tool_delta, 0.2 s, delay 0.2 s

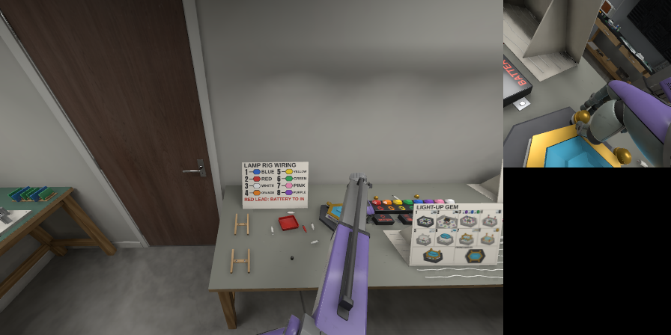R 610 766 597, 0 100 0, 22 0 -97, 20, tips 17 30 122, 24 65 123, 6 65 123, -8 29 65, -17 31 56. Base. Camera 1704, 0 57 82, 100 0 0

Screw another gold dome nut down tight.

R504500478500500493508t500494500i500505500m500506500r500500501l500500501 B500500500
